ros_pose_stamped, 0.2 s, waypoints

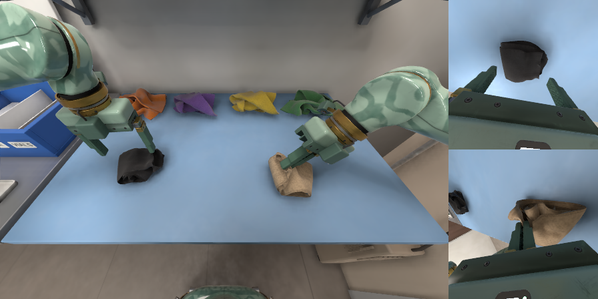R 447 -156 862, -4 53 -85, 8 -84 -53, 4. L 475 236 890, 0 -1 -100, 8 -100 1, 105. Base. Head 0 50. Camera 240 0 1167, 64 0 -77, 0 -100 0
right_pose: {position: {x: 0.4475, y: -0.1557, z: 0.8620}, orientation: {x: -0.960, y: -0.042, z: 0.008, w: 0.276}}
right_gripper: {position: 0.0035}
left_pose: {position: {x: 0.4755, y: 0.2362, z: 0.8902}, orientation: {x: 0.999, y: 0.038, z: 0.000, w: 0.005}}
left_gripper: {position: 0.1053}
base: {forward: 0.0000, left: 0.0000, turn_left: 0.000}
head: {pan: -0.001, tilt: 0.873}

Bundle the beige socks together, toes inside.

right_pose: {position: {x: 0.4494, y: -0.1690, z: 0.8530}, orientation: {x: -0.944, y: -0.042, z: 0.008, w: 0.328}}
right_gripper: {position: 0.0000}
left_pose: {position: {x: 0.4754, y: 0.2364, z: 0.8901}, orientation: {x: 0.999, y: 0.038, z: 0.000, w: 0.005}}
base: {forward: 0.0001, left: 0.0001, turn_left: 0.000}
